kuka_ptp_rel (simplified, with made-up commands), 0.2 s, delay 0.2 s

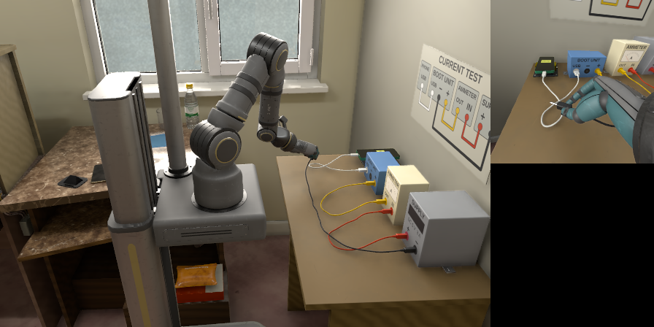R joints -31 36 27 128 62 -55 24, 385 308 61, 37 53 -76, 83 -56 1, 1, tips 14 30 104, 13 49 106, 6 38 53. Torso joints 573. Base. Camera 78 -905 693, 5 88 -47, 100 -7 -3

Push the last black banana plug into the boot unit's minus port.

PTP_REL {A1 0.32, A2 1.69, A3 -0.43, A4 -3.81, A5 6.54, A6 -2.63, A7 -0.98}
GRIP(0.5)
